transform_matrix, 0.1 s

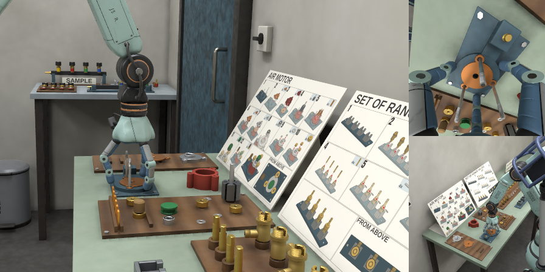R 363 29 19, 0 0 -100, 100 -5 0, 89, tips 0 -50 146, 46 27 146, -47 27 146. Base. Camera 225 -1052 364, 27 94 -22, 96 -26 4
matrix: 0.050 0.999 0.001 0.363 0.999 -0.050 0.005 0.029 0.005 0.000 -1.000 0.019; gripper: 0.089; thumb: 0.000 -0.050 0.146; index: 0.046 0.027 0.146; middle: -0.047 0.027 0.146
base: 0.000 0.000 0.000

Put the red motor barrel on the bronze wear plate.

matrix: 0.050 0.999 0.000 0.363 0.999 -0.050 0.005 0.029 0.005 0.000 -1.000 0.019; gripper: 0.084; index: 0.044 0.025 0.146; middle: -0.044 0.025 0.146
